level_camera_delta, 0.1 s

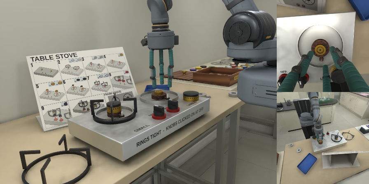R 82 222 904, 1 100 0, 9 0 100, 52. Camera 356, -1 27 96, 100 5 0

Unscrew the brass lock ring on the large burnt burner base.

R487503503500516501500
